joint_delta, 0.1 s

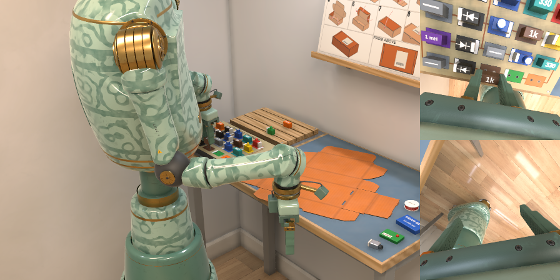R joints 6 -2 14 100 130 130 119, 361 -308 58, 0 0 -100, 0 -100 0, 110. L joints -42 40 -8 128 43 -87 94, 146 326 37, 8 5 -100, 61 -80 1, 31. Torso joints 478. Base. Camera 248 -1554 927, -5 90 -43, 100 2 -7

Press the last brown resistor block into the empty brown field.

L501500500498500501499470 B500500500
